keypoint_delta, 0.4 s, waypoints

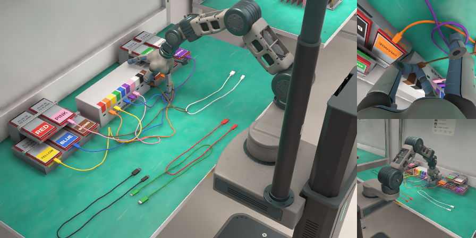R -120 1132 1594, -44 88 19, -53 -8 -84, 0, tips 0 -7 155, 104 0 152, 0 9 158, -104 0 153. Base. Camera 1201, 0 64 77, 100 0 0

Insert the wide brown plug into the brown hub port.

R499500501508502514491499486t500487503i519500486m500507500r480500486 B500500500
